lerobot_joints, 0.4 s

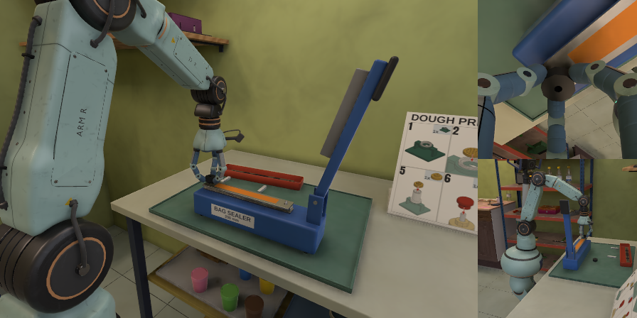R joints 15 8 108 2 58 166, 410 -107 123, 0 0 -100, -100 3 0, 25, tips 0 -20 146, 18 10 146, -19 10 146. Torso joints 298. Base. Camera -266 -315 423, 93 17 -33, 19 -98 1
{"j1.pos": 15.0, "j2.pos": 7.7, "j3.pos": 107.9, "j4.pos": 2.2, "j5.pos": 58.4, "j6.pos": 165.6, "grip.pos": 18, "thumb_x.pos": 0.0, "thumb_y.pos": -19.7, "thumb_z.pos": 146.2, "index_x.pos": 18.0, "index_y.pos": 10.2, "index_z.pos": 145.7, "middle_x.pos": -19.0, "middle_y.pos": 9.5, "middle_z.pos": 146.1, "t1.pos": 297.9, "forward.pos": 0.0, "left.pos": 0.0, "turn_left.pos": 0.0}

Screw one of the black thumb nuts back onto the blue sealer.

{"j1.pos": 15.0, "j2.pos": 7.7, "j3.pos": 107.8, "j4.pos": 2.2, "j5.pos": 58.4, "j6.pos": 165.5, "grip.pos": 26, "thumb_x.pos": 0.0, "thumb_y.pos": -26.5, "thumb_z.pos": 146.5, "index_x.pos": 23.7, "index_y.pos": 14.0, "index_z.pos": 146.2, "middle_x.pos": -24.2, "middle_y.pos": 12.8, "middle_z.pos": 146.4, "t1.pos": 297.9, "forward.pos": -0.2, "left.pos": 0.2, "turn_left.pos": 0.0}
